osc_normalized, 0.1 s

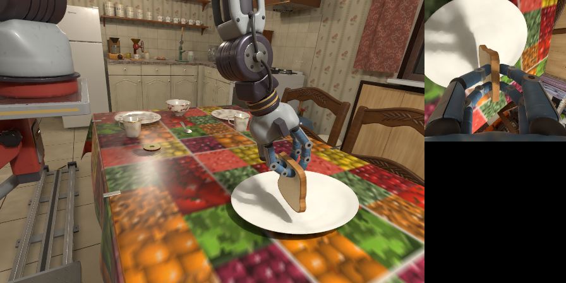R 687 -338 141, 52 -14 -84, 81 -21 54, 7, tips 18 -12 147, 18 11 146, -18 11 146, -18 -12 146. Base. Camera 311 -663 369, 44 81 -37, 89 -45 6

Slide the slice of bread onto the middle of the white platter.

[0.131, 0.003, -0.008, 0.002, 0.008, -0.032, 0.90, 0.000, 0.000, 0.000, 0.000, 0.000, 0.000, 0.000, 0.000, 0.000, 0.000, 0.000, 0.000, 0.000, 0.000, 0.000]
